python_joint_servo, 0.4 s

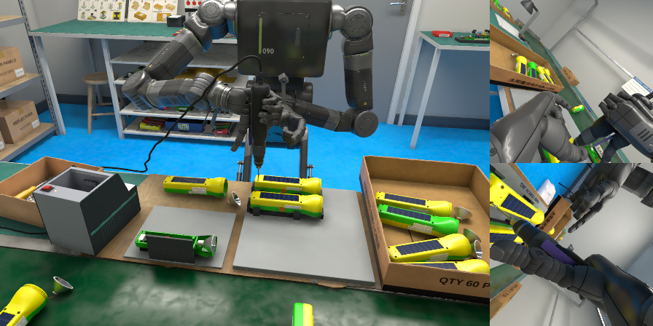R joints 44 41 -50 114 -88 25 54, 495 -5 993, 85 53 -5, -53 84 -10, 20, tips 120 -2 27, 20 36 83, 5 31 82, -14 37 82, -27 34 82. L joints 8 14 -68 121 105 81 -22, 375 6 916, 87 -48 -5, -48 -88 0, 54, tips 15 1 124, 15 -94 125, 6 -43 74, -10 -40 66, -21 -39 59. Torso joints 271. Camera 1252 2 1322, -86 -9 -50, -10 99 1
right.servo_j([0.759, 0.713, -0.871, 1.982, -1.536, 0.435, 0.937])
right.gripper.move(0.020)
right.move_thumb(0.120, -0.002, 0.027)
right.move_index(0.020, 0.036, 0.083)
right.move_middle(0.005, 0.031, 0.082)
right.move_ring(-0.014, 0.037, 0.082)
right.move_little(-0.027, 0.034, 0.082)
left.servo_j([0.135, 0.250, -1.188, 2.119, 1.839, 1.418, -0.379])
left.gripper.move(0.054)
left.move_thumb(0.015, 0.001, 0.124)
left.move_index(0.015, -0.094, 0.125)
left.move_middle(0.006, -0.043, 0.074)
left.move_ring(-0.010, -0.040, 0.066)
left.move_little(-0.021, -0.039, 0.059)
torso.move(0.271)

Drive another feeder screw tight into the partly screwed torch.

right.servo_j([0.753, 0.713, -0.876, 1.976, -1.533, 0.438, 0.929])
right.gripper.move(0.019)
right.move_thumb(0.120, -0.002, 0.028)
right.move_index(0.020, 0.034, 0.076)
right.move_middle(0.005, 0.030, 0.077)
right.move_ring(-0.014, 0.038, 0.077)
right.move_little(-0.027, 0.032, 0.077)
left.move_little(-0.021, -0.040, 0.059)
